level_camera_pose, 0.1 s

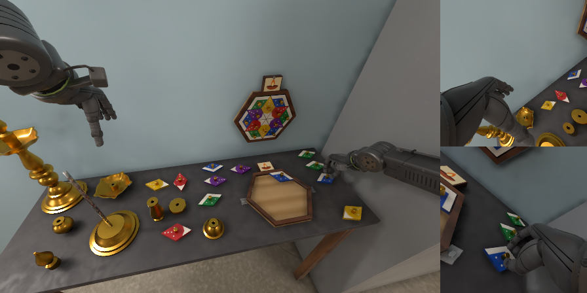R 416 514 448, 1 100 -1, -6 1 100, 17, tips 13 25 104, 20 54 105, 5 55 105, -9 34 55, -18 33 50. L -245 212 314, 0 100 0, 22 0 -97, 81, tips 13 10 103, 18 -89 104, 3 -90 105, -11 -90 102, -24 -88 86. Base. Camera 554, 0 65 76, 100 0 0
R604629362501600499494501600017t500500500i500500500m500500500r500500500l500500500 L439553329500600500522500403081t500500500i500500500m500500500r500500500l500500500 B500500500

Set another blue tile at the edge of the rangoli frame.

R604633362501600499494501600010t500503500i500495500m500496500r500500501 L439553328
